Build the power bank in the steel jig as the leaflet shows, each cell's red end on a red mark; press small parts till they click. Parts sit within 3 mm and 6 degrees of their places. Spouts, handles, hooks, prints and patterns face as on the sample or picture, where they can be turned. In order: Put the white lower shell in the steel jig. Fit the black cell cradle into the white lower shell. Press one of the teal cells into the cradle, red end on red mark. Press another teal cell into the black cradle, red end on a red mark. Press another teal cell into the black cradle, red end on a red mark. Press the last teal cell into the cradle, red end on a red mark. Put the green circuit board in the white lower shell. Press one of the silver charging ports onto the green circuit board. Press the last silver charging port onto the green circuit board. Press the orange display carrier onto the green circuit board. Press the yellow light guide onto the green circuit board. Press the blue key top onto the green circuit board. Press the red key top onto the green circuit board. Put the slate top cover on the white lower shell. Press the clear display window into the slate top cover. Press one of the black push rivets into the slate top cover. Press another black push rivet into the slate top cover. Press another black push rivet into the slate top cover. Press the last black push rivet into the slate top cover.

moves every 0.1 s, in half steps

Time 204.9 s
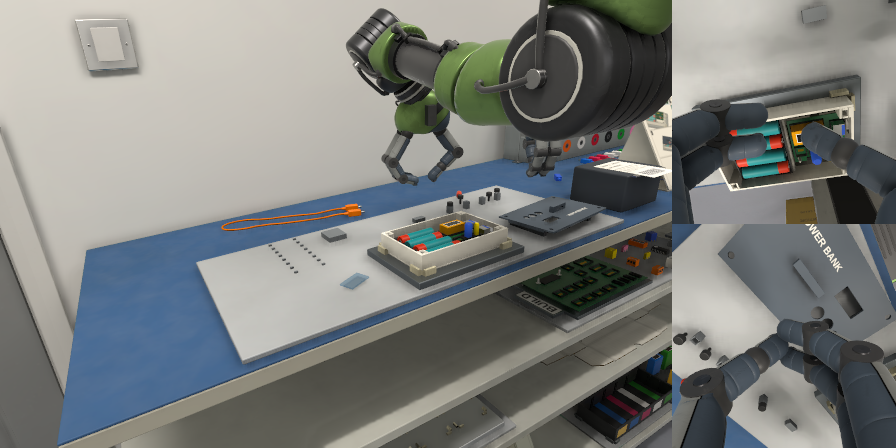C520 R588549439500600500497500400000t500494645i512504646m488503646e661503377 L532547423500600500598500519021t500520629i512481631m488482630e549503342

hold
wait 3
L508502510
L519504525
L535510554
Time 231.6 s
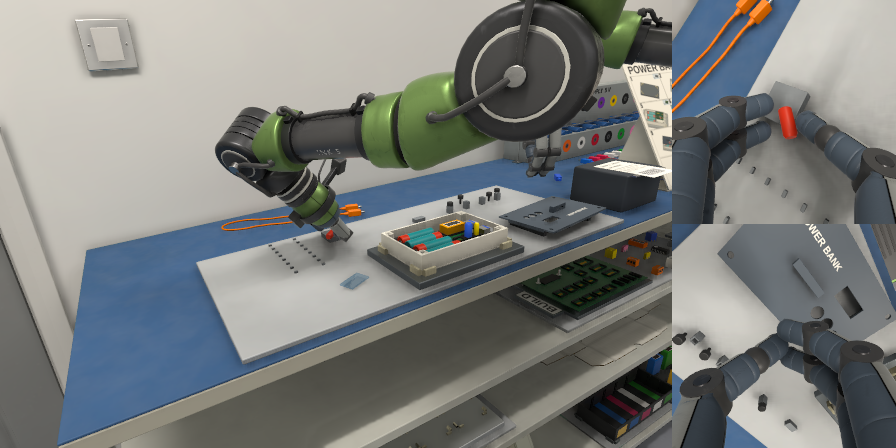C520 R588549439500600500497500400000t500494645i512504646m488503646e661503377 L490564421517564575572543446017t500518646i512484646m488484647e538502342

L503516500
hold
L502502497
Lt500495500i500504500m500505500
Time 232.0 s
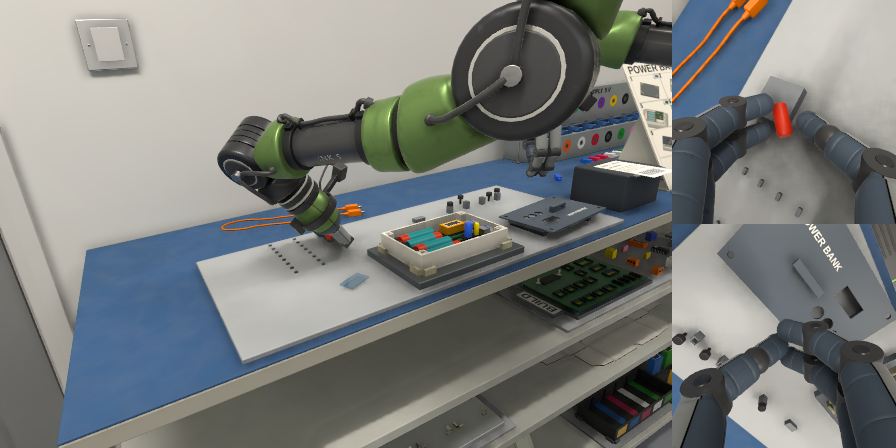C520 R588549439500600500497500400000t500494645i512504646m488503646e661503377 L491567421517564575572543446017t500518646i512484646m488484647e538502343

Li500505500m500506500
Lt500494500i500505500m500506500
Lt500494500i500505500m500506500
Lt500499500i500505500m500501500
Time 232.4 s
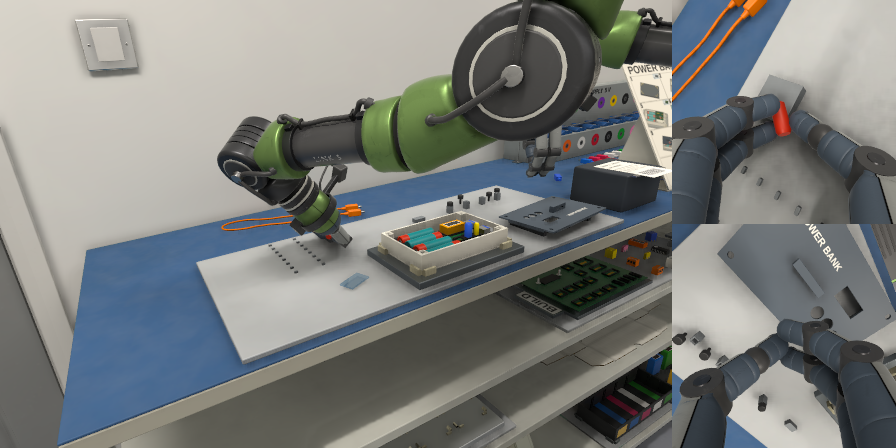C520 R588549439500600500497500400000t500494645i512504646m488503646e661503377 L490567421517564575572543446006t500512646i512489647m488488648e538502343

Li500505500m500501499
Lt500496498i500502499m500505498
L503500500t500492497i500504498m500508497
Li500504497
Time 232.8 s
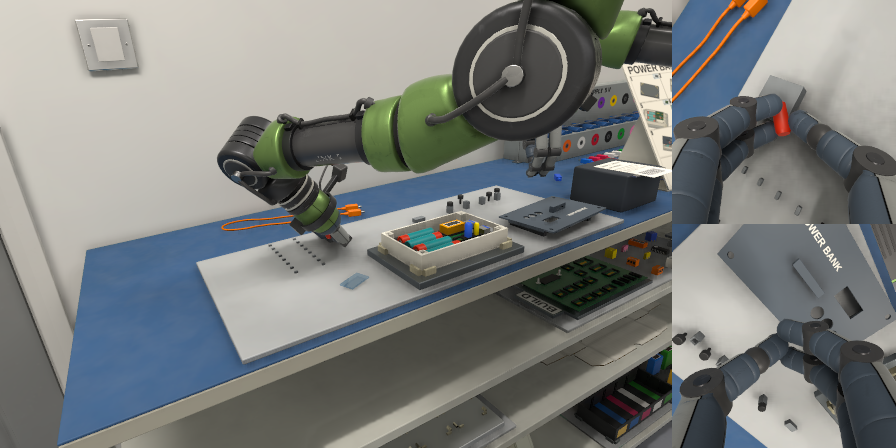C520 R588549439500600500497500400000t500494645i512504646m488503646e661503377 L490567421517564575572543446005t500511646i512490647m488489647e538502343

Lt500495498i500504498m500506498
hold
Lt500495498
Lt500494498i500504498m500508497
